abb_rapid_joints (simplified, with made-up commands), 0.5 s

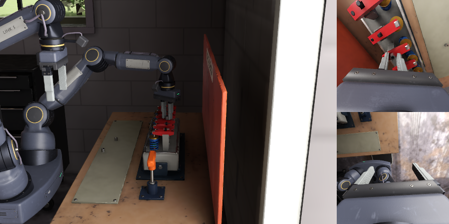R joints -114 15 -118 71 -7 114 -7, 309 -275 437, 0 0 -100, 0 -100 0, 110. L joints 5 45 19 53 -33 88 -113, 604 237 187, 0 0 -100, -82 57 0, 22. Torso joints 588. Base. Camera 672 -1368 738, -4 95 -32, 100 4 -1
T_ROB_R: MoveAbsJ [-114.3,15.0,-117.9,71.4,-7.5,114.0,-7.5], v10, fine, tool0;
T_ROB_R: g_MoveTo 110.0;
T_ROB_L: MoveAbsJ [4.5,44.6,19.3,52.6,-33.2,88.5,-112.8], v10, fine, tool0;
T_ROB_L: g_MoveTo 21.6;
Set_torso [587.6];
Set_base [0.0,0.0,0.0];

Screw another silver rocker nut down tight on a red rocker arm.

T_ROB_R: MoveAbsJ [-114.4,15.1,-118.1,71.6,-7.4,113.9,-7.5], v10, fine, tool0;
T_ROB_L: MoveAbsJ [0.7,44.0,10.7,52.5,-27.4,87.0,-54.0], v80, fine, tool0;
